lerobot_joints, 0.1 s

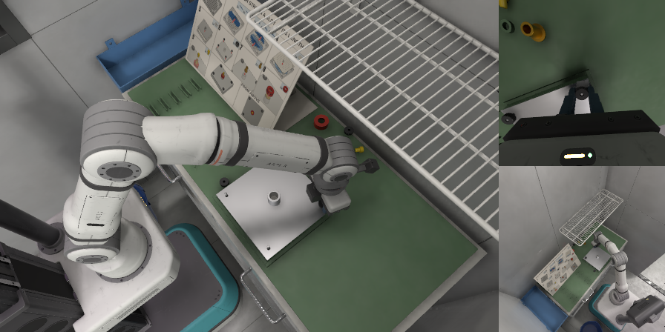R joints 29 25 98 0 56 168, 532 -256 58, 1 0 -100, -28 -96 0, 23. Torso joints 358. Base. Camera 262 -434 868, 21 41 -89, 80 -60 -9
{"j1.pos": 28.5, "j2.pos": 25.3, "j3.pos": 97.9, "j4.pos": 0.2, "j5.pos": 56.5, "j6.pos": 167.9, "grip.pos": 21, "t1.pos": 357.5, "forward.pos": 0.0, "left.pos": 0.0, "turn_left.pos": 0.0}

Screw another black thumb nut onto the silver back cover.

{"j1.pos": 28.6, "j2.pos": 25.3, "j3.pos": 97.7, "j4.pos": 0.3, "j5.pos": 56.7, "j6.pos": 167.8, "grip.pos": 30, "t1.pos": 357.7, "forward.pos": 0.0, "left.pos": 0.0, "turn_left.pos": 0.0}
